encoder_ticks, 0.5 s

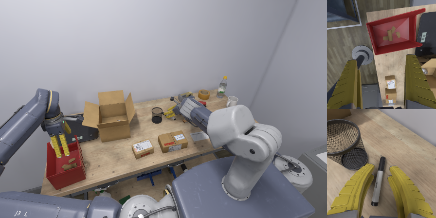R joints 91 -22 128 61 104 70 -126, 854 -116 29, 52 50 -69, 69 -72 0, 38. L joints 102 75 -86 107 -131 131 -101, 480 507 258, 0 1 -100, 100 8 0, 110. Camera -131 251 870, 75 -25 -61, -28 -96 5
3086,1803,3506,2739,3229,2845,618,38,3209,2902,1071,3262,563,3542,903,110

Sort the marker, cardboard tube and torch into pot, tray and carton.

3083,1792,3396,2642,2949,2882,879,59,3209,2902,1071,3262,563,3542,903,110
